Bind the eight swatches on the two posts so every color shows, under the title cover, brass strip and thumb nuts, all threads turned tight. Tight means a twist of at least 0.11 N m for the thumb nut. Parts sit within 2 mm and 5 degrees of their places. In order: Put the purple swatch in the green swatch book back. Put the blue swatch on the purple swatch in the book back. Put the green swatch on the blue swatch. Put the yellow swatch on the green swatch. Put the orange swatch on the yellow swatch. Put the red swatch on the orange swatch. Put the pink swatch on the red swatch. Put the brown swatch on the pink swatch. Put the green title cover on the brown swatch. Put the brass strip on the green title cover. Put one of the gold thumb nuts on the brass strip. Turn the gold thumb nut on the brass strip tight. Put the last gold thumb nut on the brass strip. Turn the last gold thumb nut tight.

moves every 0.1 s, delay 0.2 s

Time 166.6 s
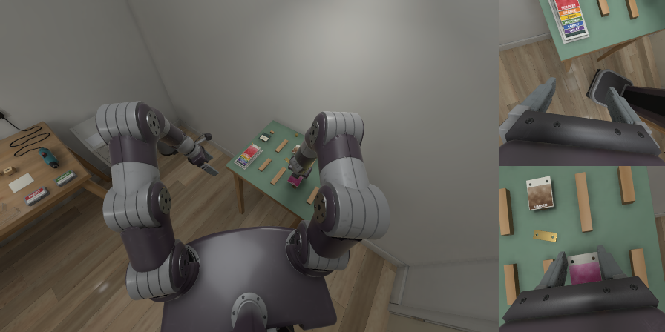C555 R564677365528588538581500441057e547564316 L458665362543590508538490408094e440558315

R460490535500501500500
R459493537
R458496537501501501500
R458497536502501501500
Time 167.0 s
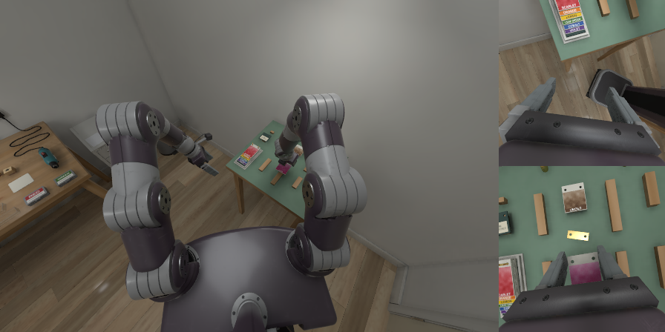C556 R551672376529588537580499440057e537559323 L458665362543590508538490408094e440558315

R458497536
R458498537501501500500
R459498537
R461498535
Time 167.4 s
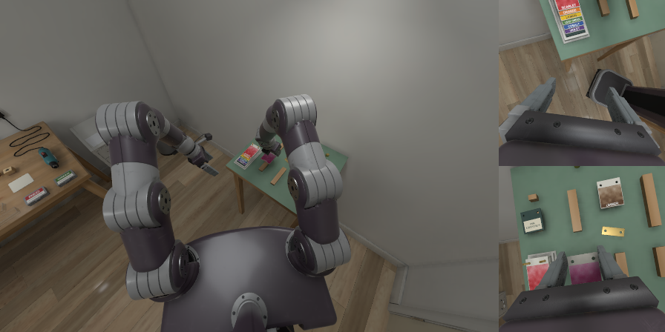C556 R531671394529588537579499439057e527564330 L458665362542590508538490408094e440558315

R465499531
R472502525
R482505517
R492508509
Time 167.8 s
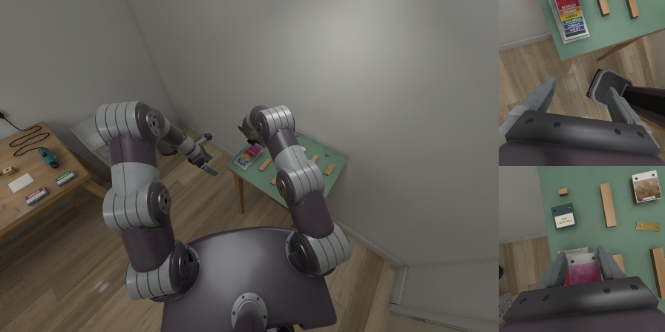C556 R515671407530589536579499438057e518576335 L458665362543590508538490408094e440558314

R499507503
hold
hold
hold
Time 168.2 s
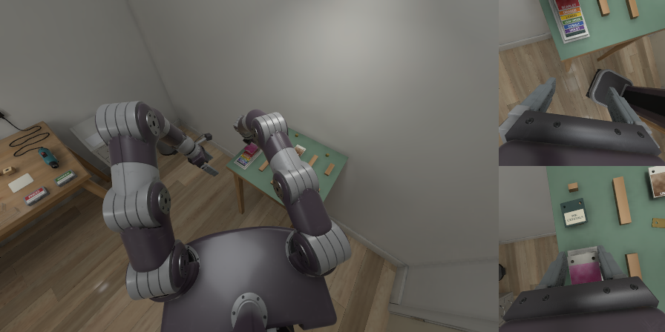C556 R511675411529588537579500438057e515583337 L458665362543590508538490408094e440558314

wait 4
R502499499
hold
R501499499
hold
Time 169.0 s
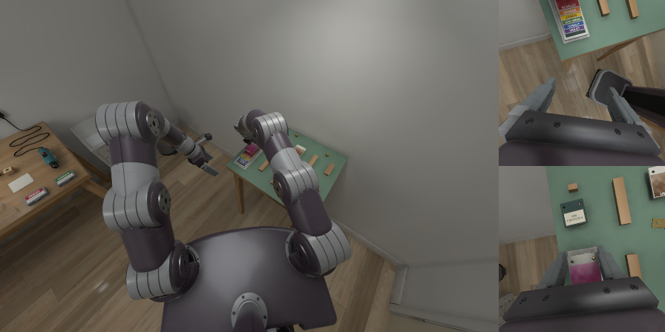C556 R511675411529588537579500438057e515583337 L458665362543590508538490408094e440558314

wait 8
R501500499
R501502499
R500504499500501500500
R500505499
R500504499
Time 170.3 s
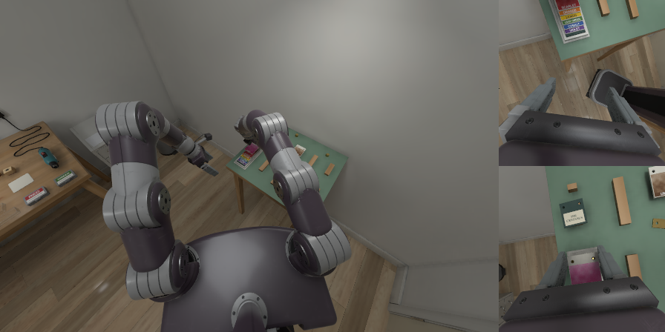C556 R512675411529588537579500438057e515583337 L458665362543590508538490408094e440558314

R501504499
R501504499
R501505499
R500505498
